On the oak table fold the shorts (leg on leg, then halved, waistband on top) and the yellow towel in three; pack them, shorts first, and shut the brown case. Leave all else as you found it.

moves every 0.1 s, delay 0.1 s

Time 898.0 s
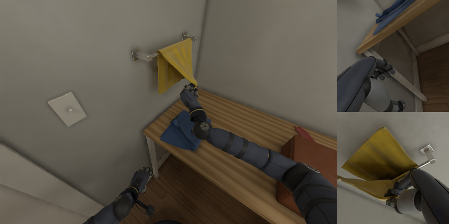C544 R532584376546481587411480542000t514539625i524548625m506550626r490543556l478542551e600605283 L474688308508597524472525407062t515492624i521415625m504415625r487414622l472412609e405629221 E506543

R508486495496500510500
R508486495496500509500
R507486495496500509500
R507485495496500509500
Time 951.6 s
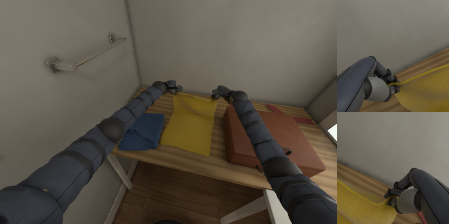C544 R572623408480588543520461590000t514540625i524547625m506550626r490543556l478542551e590608288 L512624421530590533480539410000t516459624i522449626m505452625r488453622l472451609e453590314 E506543

R501512496501502498500 L503511502502501501500
R502515495501503497500 L504515501502501501500
R503515495501504496500 L504516501502501501500
R502516494501504496500 L503517500502501501500
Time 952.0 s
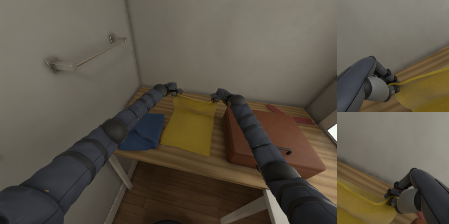C544 R573629407484588545522459589000t514540625i524547625m506549626r490543556l478542551e588612285 L514629422529589534479541411000t516459624i522449626m505452625r488453622l472451609e456591314 E506543

R501516493501503496500 L502517500502501501500
R500517493501503496500 L502517499503501501500
R499516493501504496500 L501516498503501501500
R499516493502504496500 L500516497503501501500
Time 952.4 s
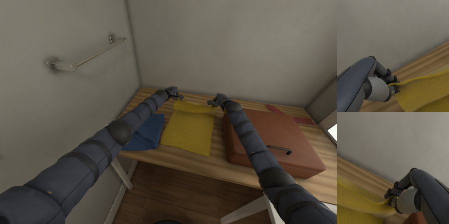C544 R574636404492588547523456587000t513540625i524547625m506550626r490543556l478542551e586616281 L515636422528588537477544413000t516459624i522449626m505452625r488453622l472451609e459593313 E506543

R499516492502503496500 L499515495504500501500
R498516491503503496500 L498516493504500501500
R498516490503503496500 L498516492504500501500
R497516490502503496500 L498515491504500500500
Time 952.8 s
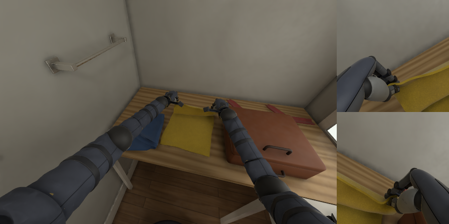C544 R573643401499586550525452584000t513540625i524547625m506550626r490543556l478542551e582622276 L514643420527587542476548416000t516459624i522449626m505452625r488453622l472451609e458599310 E506543

R498515490502503496500 L497516489504501500500
R497515490502503497500 L497515489504501501500
R497515489503503497500e493511488 L497515489503500501500
R498515489503503496500e497509488 L498514489504500501500
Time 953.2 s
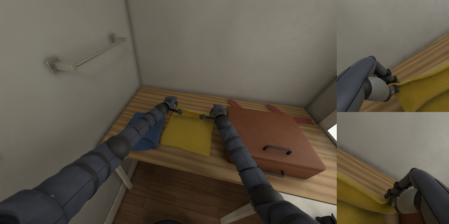C544 R573649396505585553526448581000t513540625i524547625m506550626r490543556l478542551e579627271 L513649416527585546474553419000t516459624i522449626m505452625r488453622l472451609e456608305 E506543

R498515488503503496500e499508488 L498514489504500501500
R498514488503502496500 L498514489504499500500
R498514488503502496500e498507487 L498514488505499500500
R498513487503502497500e500506487 L497514487505499501500
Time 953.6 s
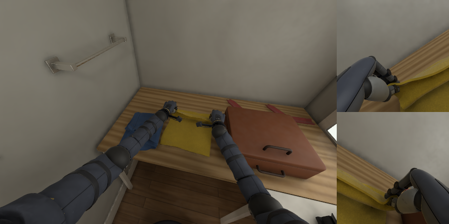C544 R572655392512582556525443578000t513540625i524547625m506550626r490543556l478542551e578630266 L513655411526582551475557422000t516459624i522449626m505452625r488453622l472451609e457616298 E506543

R498512487503502497500e499507487 L497513488505499501500e504517482
R497513486503501496500e499507487 L497512488505499500500e504516483
R497513487503501496500e501505489 L496512488504499500500m500512493e505515482
R497512489503502497500e499504490 L496511489503499500500e505512484
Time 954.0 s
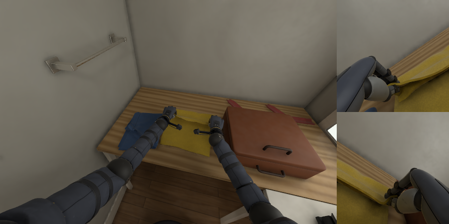C544 R571660386517578560524438575000t513540625i524547625m506550626r490543556l478542551e578633261 L511661406525578557476562426000t516459624i522449626m505452625r488453622l472451609e459623290 E506543

R498510490e496504491 L496510490502499500500
R498507493501501499500 L497507493
R499504496 L498504496501500500500
R500503498 L499502499
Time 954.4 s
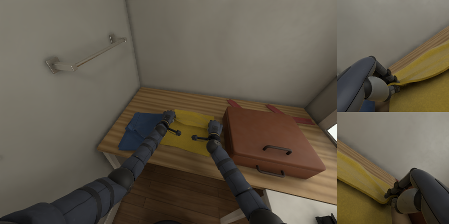C544 R569664383519576562524435572000t513540625i524547625m507550626r490543556l478542551e576635258 L510664403524577559476564427000t516459624i522449626m504453625r488453622l472451609e460626286 E506543

L499501500
hold
hold
Rt507541476i493482490m497479486r500499501l500500501 Lt505461477i496525487m501510494r500499500
Rt504527488i496490495m498488492r500498503l501499503 L500500500t502475489i498515493m501504497r500496500l500497500
